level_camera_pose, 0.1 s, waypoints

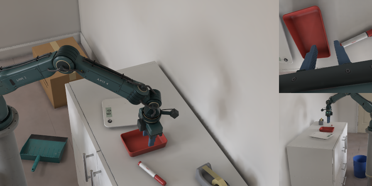R 38 1218 1169, -5 99 13, 38 14 -91, 40. Camera 2112, 0 65 76, 100 0 0
R509805542495599513538514409040

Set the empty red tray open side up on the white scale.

R509810542
